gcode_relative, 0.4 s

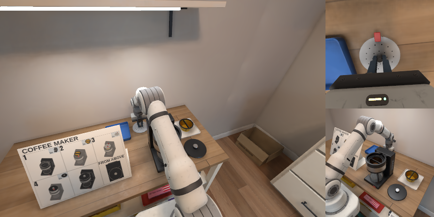R 719 80 20, 0 0 -100, 3 -100 0, 15. Base. Camera 6 124 731, 75 -24 -62, -30 -95 0

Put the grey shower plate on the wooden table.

G91 G1 X0.2 Y0.1 Z-1.6 A0.0 B0.0 C0.0 S28.7
